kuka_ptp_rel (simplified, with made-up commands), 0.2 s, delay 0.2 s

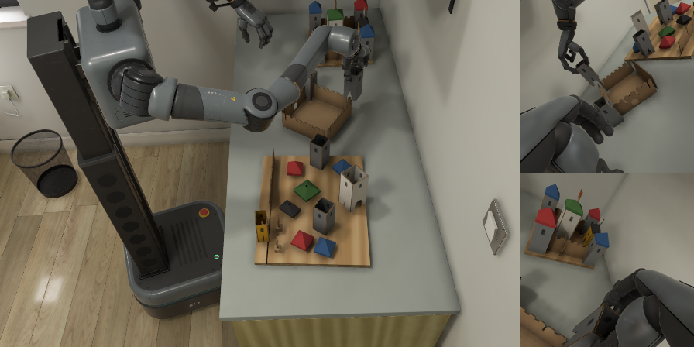R joints 64 29 -52 66 62 -57 6, 738 -47 183, 0 1 -100, 79 61 0, 38, tips 17 19 124, 26 74 125, 6 74 124, -14 43 57. L joints 38 96 -51 132 86 -36 1, 488 230 192, 1 0 -100, -67 74 0, 45, tips 17 -16 123, 26 -78 124, 6 -78 124, -15 -78 121. Torso joints 700. Base. Camera 155 -1202 1232, 13 63 -77, 95 -29 -8

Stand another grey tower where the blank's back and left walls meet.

R: PTP_REL {A1 -1.12, A2 0.32, A3 -0.14, A4 1.07, A5 -1.28, A6 1.40, A7 0.46}
R: GRIP(22.9)
L: GRIP(45.6)
